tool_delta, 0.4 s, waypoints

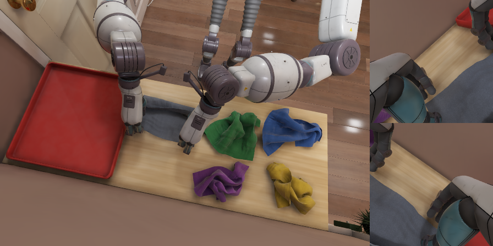R -141 724 230, 0 100 1, -16 1 -99, 38, tips 21 29 153, 30 87 155, 6 87 155. L 42 722 172, 0 100 1, 44 -1 90, 38, tips 21 -29 153, 30 -87 155, 6 -87 154. Base. Camera 765, 3 96 29, 100 -3 0

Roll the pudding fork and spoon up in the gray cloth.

R500504501500500501501t500499500i500500500m500500500 L500494500501500500501t500500500i500501500m500501500
